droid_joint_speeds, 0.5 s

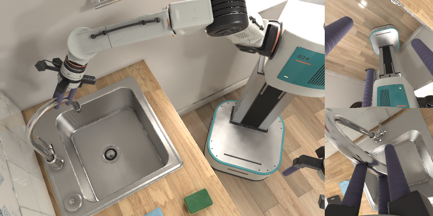R joints 144 14 -66 84 71 -51 -49, 522 -806 479, 45 -37 -81, -49 -86 12, 35. L joints 151 4 44 81 6 -96 73, 566 -20 532, 0 0 -100, 0 -100 0, 116. Torso joints 785. Camera 841 -358 1276, -44 -13 -89, -29 96 0

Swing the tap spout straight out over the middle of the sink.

[-0.29, -0.43, -0.07, 0.17, -0.06, 0.12, 0.87, 1.00, 0.01, 0.00, 0.00, 0.01, 0.00, 0.00, 0.00, 0.00, 0.000]
